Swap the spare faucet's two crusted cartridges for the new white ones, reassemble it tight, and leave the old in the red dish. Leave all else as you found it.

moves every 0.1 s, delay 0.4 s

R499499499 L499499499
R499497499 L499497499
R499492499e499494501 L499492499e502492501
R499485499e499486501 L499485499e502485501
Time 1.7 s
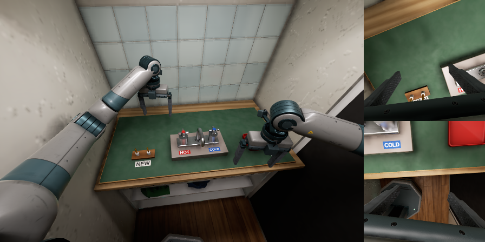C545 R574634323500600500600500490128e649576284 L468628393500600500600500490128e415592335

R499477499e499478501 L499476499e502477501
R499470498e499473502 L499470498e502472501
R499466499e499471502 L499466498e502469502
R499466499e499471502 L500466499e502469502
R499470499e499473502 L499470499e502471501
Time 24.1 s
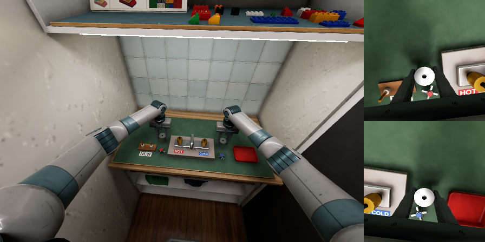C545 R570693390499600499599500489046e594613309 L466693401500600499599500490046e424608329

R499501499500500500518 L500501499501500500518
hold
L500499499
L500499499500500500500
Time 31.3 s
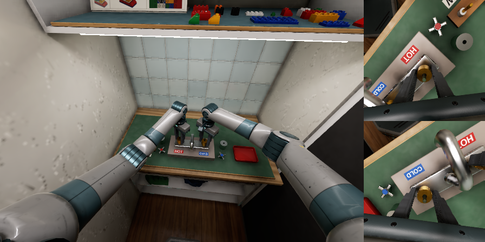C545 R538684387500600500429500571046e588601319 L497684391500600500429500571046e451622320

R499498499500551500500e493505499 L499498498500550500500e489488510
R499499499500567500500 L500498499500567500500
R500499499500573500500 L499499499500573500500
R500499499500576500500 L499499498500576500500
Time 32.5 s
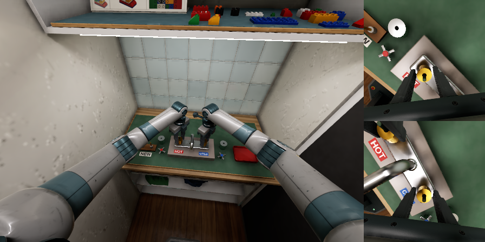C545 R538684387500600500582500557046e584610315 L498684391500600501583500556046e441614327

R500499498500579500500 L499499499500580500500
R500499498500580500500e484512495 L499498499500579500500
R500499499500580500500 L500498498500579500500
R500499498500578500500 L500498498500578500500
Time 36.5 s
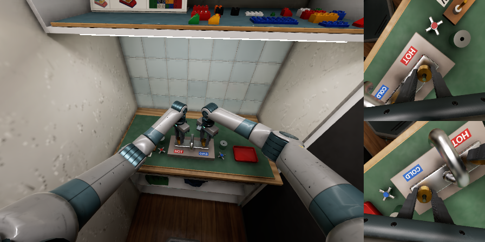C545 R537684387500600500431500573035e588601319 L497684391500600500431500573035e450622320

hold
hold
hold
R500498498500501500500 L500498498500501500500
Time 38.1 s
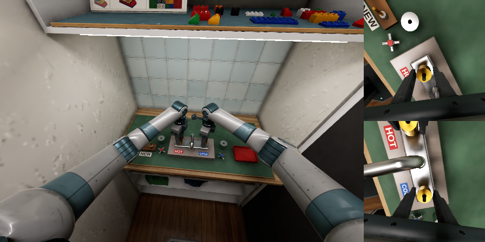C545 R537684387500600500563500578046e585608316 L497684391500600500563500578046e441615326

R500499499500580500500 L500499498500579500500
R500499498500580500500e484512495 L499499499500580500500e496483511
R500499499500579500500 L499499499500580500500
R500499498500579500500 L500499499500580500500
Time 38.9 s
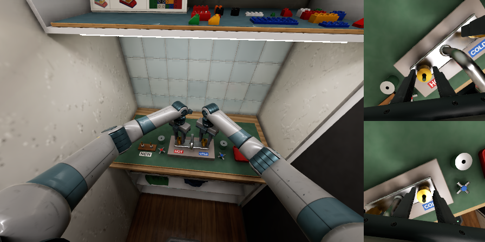C545 R537684387500600500562500422046e578617311 L498684391500600500562500421046e436606332

R501499499500575499500 L499499498500576500500
R500499498499575499500 L501499498500576500500e502487507
R500499498500564500500 L500499499500565500500
R500500498500542500500 L500498499500542500500
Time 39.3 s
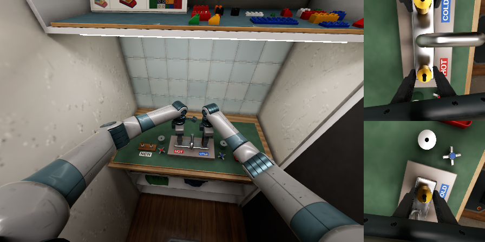C545 R538684387500600500480500402046e572622308 L497684391500600500481500402046e435602334

R500499499500511500475 L500499499500510500475
R501498499500475499500e508491507 L500498498500475500500
R501498499500448499500 L500498498500448500500
R501498499501433500500 L500498498500433500500
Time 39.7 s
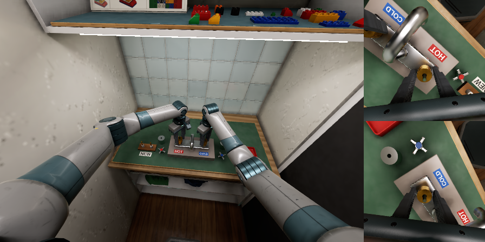C545 R538684387499600500420499440046e566625306 L498684391500600500420500440046e435598335

R501498499501427500500 L500498499500427500500
R501498499501424500500e519484511 L500498499500425500500
R500498499500423500500 L500498499500424500500
R500498499500423500500 L500498499500423500500e507509495
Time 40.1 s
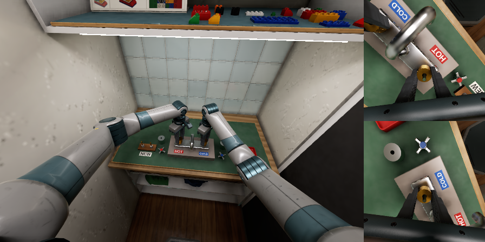C545 R537684387500600500450500413034e569623308 L497684391500600500451500413034e435600334

R500498499500422500500 L500498499500422500500
R500498499500421500500 L500498499500421500500
R500498499500420500500 L500498499500420500500
R500498499500420500500e513481509 L500498499500420500500
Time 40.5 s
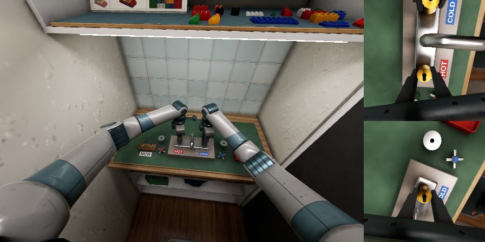C545 R537684387500600500533500406034e576619310 L497684391500600500533500405034e436604332

R500498499500420500500 L500498499500420500500
R500498499500421500500 L500498499500420500500e511510494
R500498499500421500500 L500498499500420500500
R500498499500421500500 L500498499500421500500
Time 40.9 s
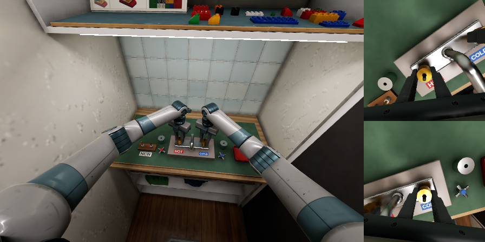C545 R537684387500600500594500466034e580614313 L497684391500600500594500466034e437608330

R500498499500420500500 L500498499500421500500
R500498499500420501500 L500498499500421500500
R500498499500421501500 L500498499500420500500e516511492
R500498499500422500500 L500498499500421500500
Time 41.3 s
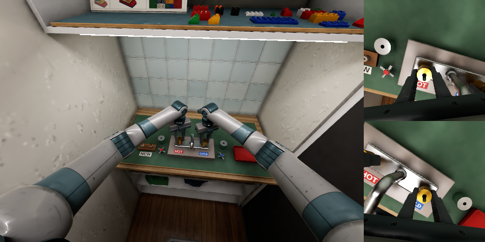C545 R537684387500600500585500552034e584609316 L497683391500600500585500552034e440613327

R500498499500423500500e502484508 L500498499500422500500
R500498499500422500500 L500498499500423500500
R500498499500426500500 L500498499500426500500
R500498499500446500500 L500498499500446500500
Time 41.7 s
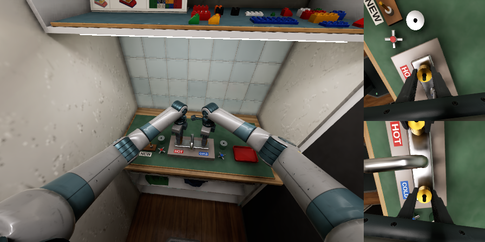C545 R537683387500600500502500600034e586605317 L497683391500600500502500600034e444618324

R500498499500470500500
L500499498500488500500
hold
hold
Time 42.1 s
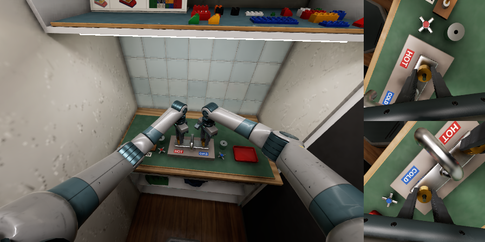C545 R537683387500600500438500578034e588601319 L497683391500600500437500578034e449622320

hold
hold
hold
R500499499500500500512 L500499498500500500512
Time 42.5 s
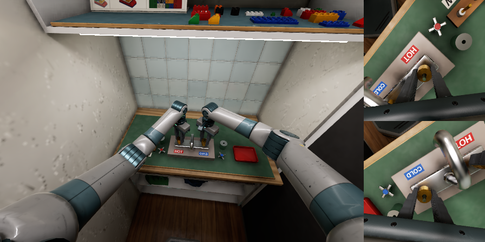C545 R537683387500600500430500571034e588600320 L497683391500600500430500571034e450622320

hold
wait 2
R500499498500504500500 L499498499500504500500
R500499498500524500500 L499498499500525500500e494491508
R500498498500548500500 L499498499500548500500
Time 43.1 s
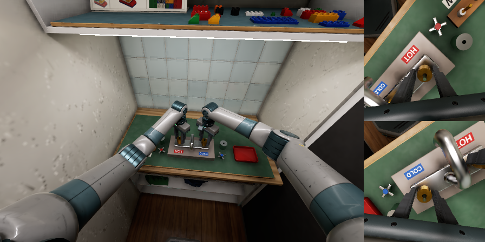C545 R537683387500600500430500571046e588600320 L497683391500600500430500571046e450622320

R499498499500565500500 L499499500500565500500
R499499499500573500500e492510497 L499499499500573500500
R499500498500576500500 L499499499500576500500
R500499498500578499500 L499499499500578499500e487483513
R500499498500579499500 L500499498499579500500
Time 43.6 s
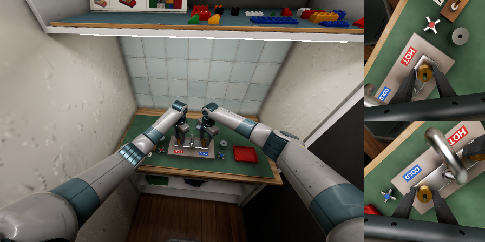C545 R538683387500600500455500589046e587602319 L497683391499600500455500589046e447620322

R500499499500579500500 L499498499500579500500
R500499499500579500500 L500499498500579500500
R500499498500579500500e488513495 L500499499500579500500
R500499499500580500500 L499499498499579500500
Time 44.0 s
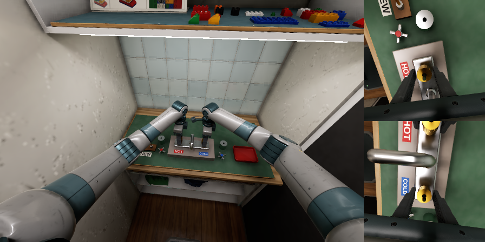C545 R537683387500600500548500588046e586606317 L497683391499600500548500588046e442616326

R500499499500580500500 L500498499499579500500e495481511
R500499499500580500500 L499499499499580500500
R500499498500580500500 L500498499500580500500
R500499498500579500500e484512495 L500499498500580500500
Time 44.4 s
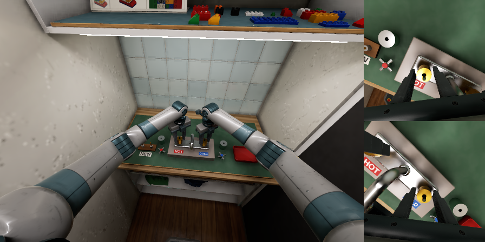C545 R537683387500600500596500529046e583611314 L498684391500600501596500528046e439611328

R500499498500579500500 L500498498500579500500
R500499499500578500500 L499499498500578500500
R500499498500578500500 L499498499500577500500
R501499499500577500500e480510496 L499499499500576500500
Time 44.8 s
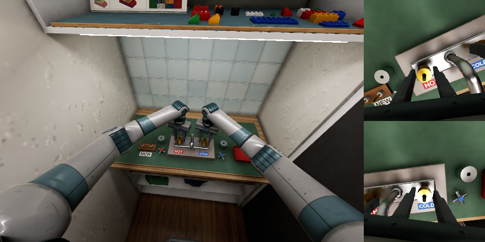C545 R538683387500600500582500443046e579616312 L497683391500600500582500443046e436606331

R500499498500576500500 L500499499500576500500
R500499499500575500500 L500499499500576500500e502486507
R500500498500575500500 L501499498500575500500
R500499499500560499500 L500498499500561500500
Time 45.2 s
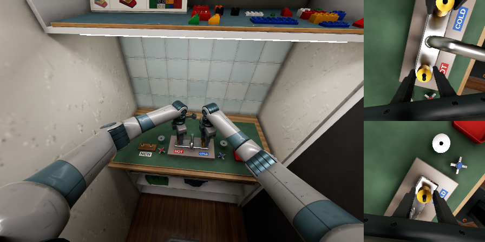C545 R537683387500600500497500400046e574621309 L497683391500600500497500400046e435602333

R500499498500537499475 L500498499500538500475
R500499499500503499500 L500498499500503500500
R501498499500469500500e510491507 L500498499500468500500
R501498499500444500500 L500498498500444500500
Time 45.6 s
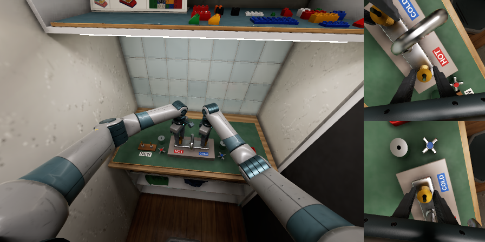C545 R538683387499600500431500428046e567625307 L497683391500600500431500428046e435598335

R501498499500431500500 L500499498500431500500
R501498499501426500500 L500499498500427500500e505509496
R500498499501424500500 L501499498500425500500
R500497499501424500500e519482512 L501499499500424500500
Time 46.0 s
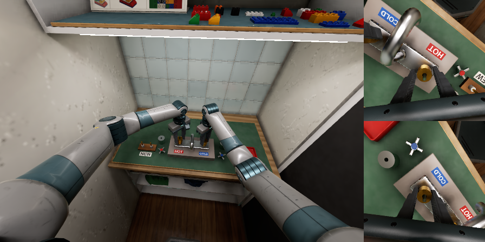C545 R538683387500600500430500428035e569624307 L497683391500600500431500428046e435599335

R500497499500424500500 L501499499500424500500
R500497499500424500500 L501498499500424500500
R500497499500423500500 L501498499500423500500
R500497499501422500500 L500498499500422500500
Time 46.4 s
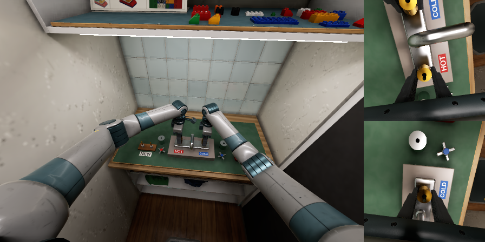C545 R538683387500600500505500400035e575620310 L497683391500600500505500400035e435602334

R500497499501421500500 L500498499500421500500e510511494
R500497499501420500500 L500498499500420500500
R500496499500420500500 L500498499500420500500
R500496499500420500500 L500497499500420500500
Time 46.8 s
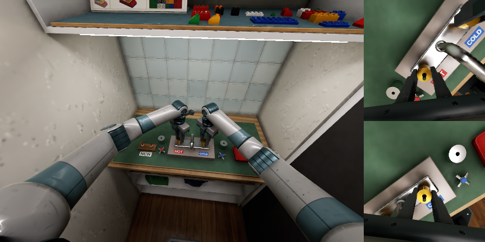C545 R538683387500600500579500439034e580615313 L497683391500600500579500439035e437607331

R500496499500421500500e508481509 L500497499500420500500
R500496499501421500500e507481510 L500497499500420500500
R500496499501421500500 L500497499500420500500
R500496499500421500500 L500497499500421500500e515510493
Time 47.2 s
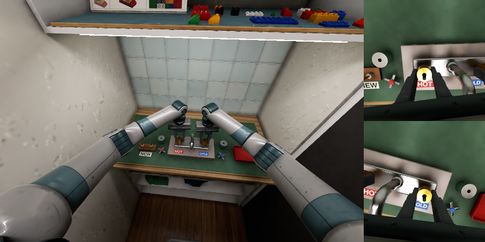C545 R537683387500600500597500524034e584610315 L497683391500600500597500523035e439612328

R500496499500422500500 L500497499500422500500
R500495499500422500500 L500497499500423500500
R500495499500422500500 L500497499500422500500
R500495499500427500500 L500496499500427500500e518507492
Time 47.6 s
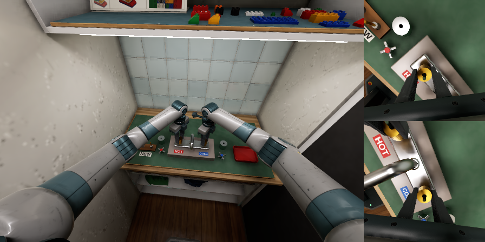C545 R537683386500600500532500595034e586605317 L497683391500600500532500595035e443616325

R500498498500449501500 L500497498500448500500
R500499498500472501500 L499497498
L499500498
hold
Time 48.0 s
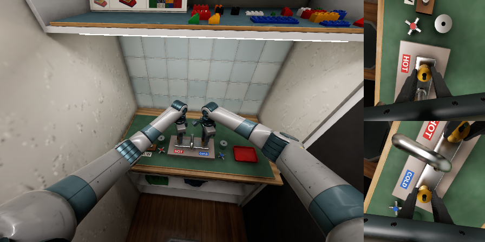C545 R537682387500600500458500591034e588600319 L497682391500600500458500591035e448621321

hold
L499498498
R500494498 L499494498
R500488498500503500500 L499488498500502500500
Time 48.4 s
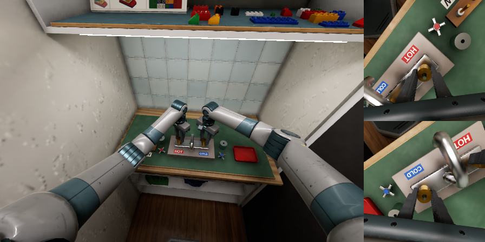C545 R537682387499600500430500571034e588600320 L497682391500600500430500571035e449621321

R500480499500515500500 L500480499500515500500
R500472499500530500500 L500472499500530500500
R500465499500546500500e503490504 L500465499500547500500
R501463497500558499500 L498462498500558500500
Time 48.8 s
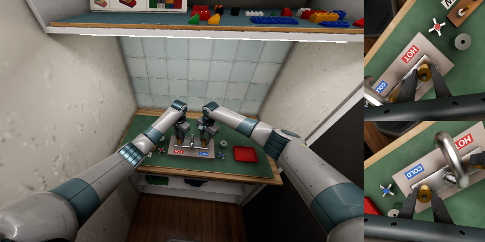C545 R538681387499600500430500571034e589599320 L497681391500600500430500571035e449621321

R505471490500564499500 L492469492500564500500e474480515
R510484482499567500500 L484481484499566500500
R515500476499568500500 L477495476499567500500
R518512473499568500500 L474506473499568500500
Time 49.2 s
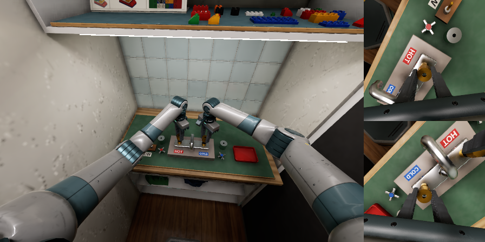C545 R538671387499600500467500594034e591597320 L497671391500600500467499594035e445617324

R516523475500568500500 L476520475499568500500
R515530477500568500500 L480530479499568500500e466499495
R512534480500568500500 L484537483499568500500
R511536483500567500500 L487540486499567500500
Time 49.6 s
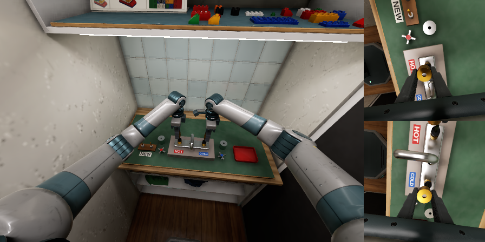C545 R542669381500600500540500591034e597602315 L491668385500600501541499591035e432615325

R510535485500562500500e496529480 L489539489499562500500
R508532488500553500500 L492536492500553500500
R505525491500536500500 L495527495500536500500
R502519495 L498520497
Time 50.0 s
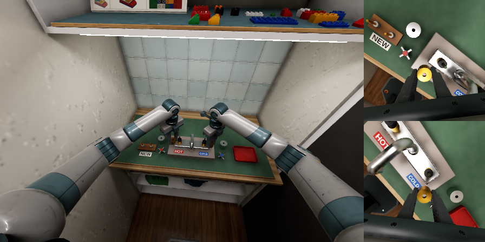C545 R546678375500600500589500547034e599613307 L486677380500600500589500546035e421615324

R501512498 L499513498
R500508498 L500508498
R500504499500501500500
R500501499500501500516 L500501499501500500515
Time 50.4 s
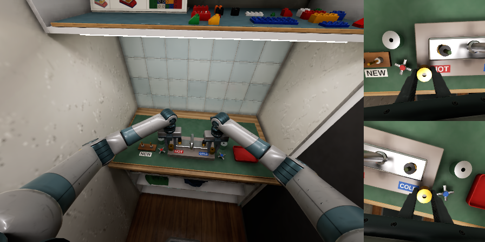C545 R548689371500600500600500492034e598620302 L484689378500600500600500491035e419616323

hold
hold
hold
hold
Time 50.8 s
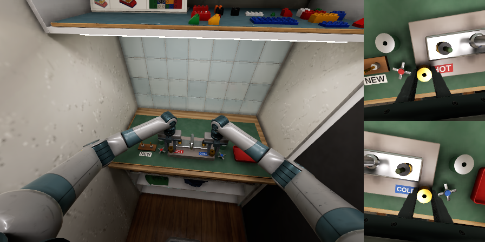C545 R548692371500600500599500489037e598621302 L484691378500600500599500489035e419617322

hold
R499493499 L500493499
R500486499 L500486499
R500476499 L500475499
R499468500500500500492 L500467500500500499492
R495462505 L506461505
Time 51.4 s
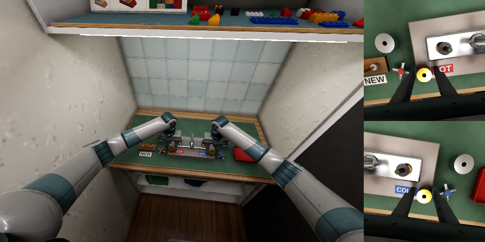C545 R548691371500600500599500489050e598621302 L484691378500600500599500489050e419617322

R490459513 L513459511
R483459523 L522459519
R478462531 L527463526e535473525
R476473534 L531473528
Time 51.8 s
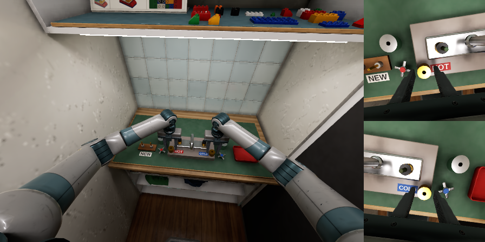C545 R548684371500600500599500489042e599618303 L484684378500600501599500490041e418614324

R476486532 L529486527
R483507522 L521507518
R491523511 L511523509
R497529503 L504529503
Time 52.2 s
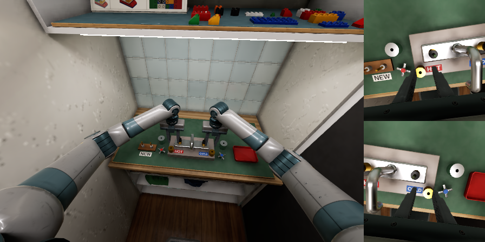C545 R542671381500600500599500489042e591611312 L492671386500600500599500490042e427606330

R499526500 L501525500
R500518499 L500518499
R500513499 L500513498
L500508499500500500500
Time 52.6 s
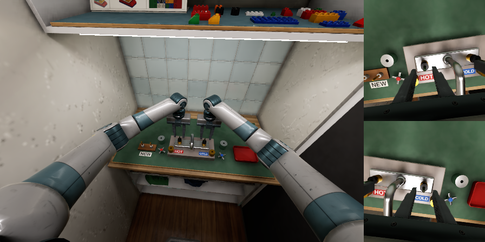C545 R537676386500600499599500489042e584610315 L497675391500600500599500490042e435606332

hold
hold
hold
R500499498501500499460 L500498498500500500460
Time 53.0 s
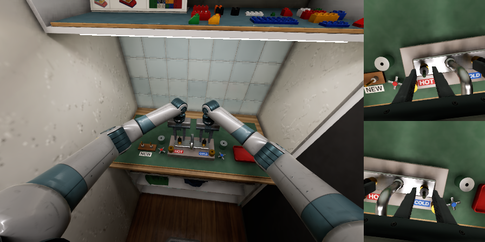C545 R537681387500600500599500489042e583612314 L497681391500600500599500490042e436608331

R500499498501500499460 L499498498500500500460
R500499498500500500466 L499498499500500500467
L499499499
R500499499 L500499499
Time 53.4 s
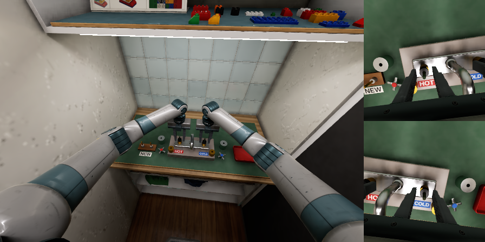C545 R537681387500600500599500489034e582612314 L497681391500600500599500489033e437608331

hold
hold
hold
hold
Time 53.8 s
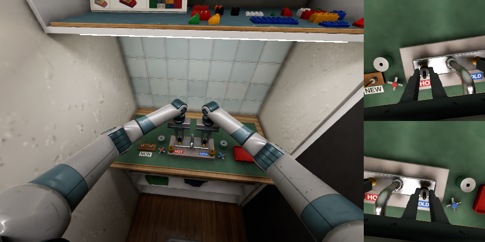C545 R537681387500600500599500489024e583612314 L497681391500600500599500489023e437608331

hold
R500491499 L500495499
R500482499e503491505 L500489499
R500467499e506485508 L500481499
R501458500 L500475498
R508461508 L499469498
R516475517 L498467500
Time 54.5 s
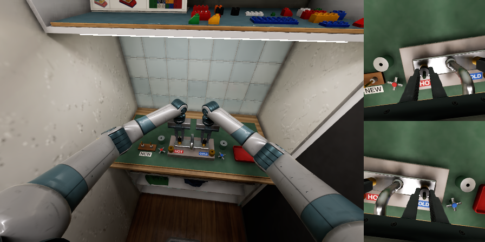C545 R537678387500600500599500489024e583611314 L497679391500600500599500489023e436607331

R519499522 L493471510
R519521523 L489481521
R516538520 L486502527
R513545516 L487522526
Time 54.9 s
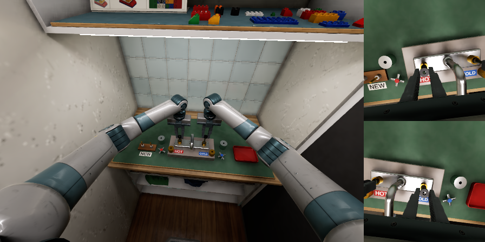C545 R540668389500600500599500489024e585606317 L497671391500600500599500490023e435604332

R509547510 L488537522
R507544506 L490545516
R504534502 L493547511
R502523500 L495544507
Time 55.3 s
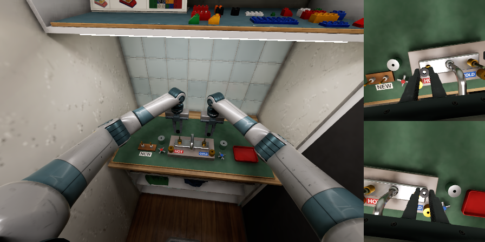C545 R545677396500600499599500489024e581604319 L494670399501600499599499490023e437600334

R500514498 L497534503
R500508498 L498523500
R500504498 L499514499
L500508498
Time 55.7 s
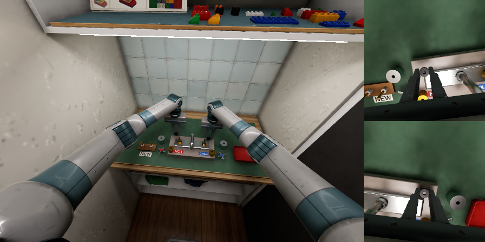C545 R547690398500600500599500489024e575607319 L491686404501600499599499490023e444603333

L500504498
R500499498500500500518 L500501498500500500518
hold
hold
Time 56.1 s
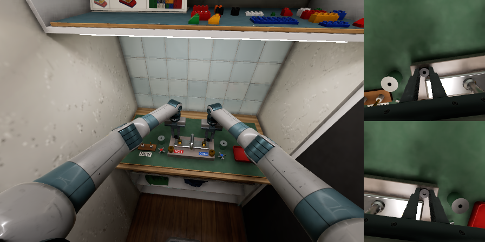C545 R547692398500600500599500489024e574607319 L491692404500600500599500490023e448604332

hold
hold
hold
hold
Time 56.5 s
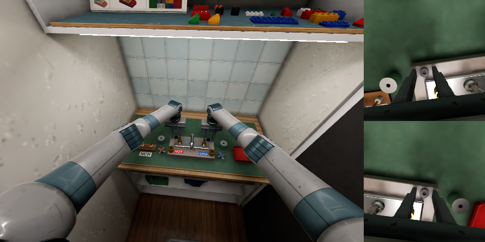C545 R547692398500600500599500489042e574607319 L491692404500600500599500489041e449604332

hold
R500498497
L499498497
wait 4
R500496498 L500495498
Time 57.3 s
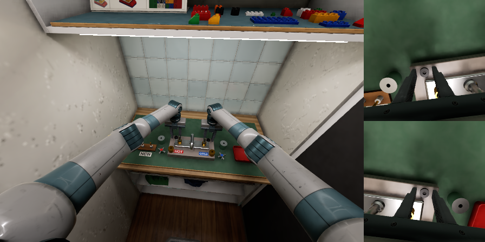C545 R547692398500600500599500489042e574607318 L491692404500600500599500490041e448605332

R500492498 L500491498
R500486498 L500486498
R500480498501500500486 L498482497501500500486e492493505
R498470496 L485480493501497500500
R495462493 L469480487500493500500
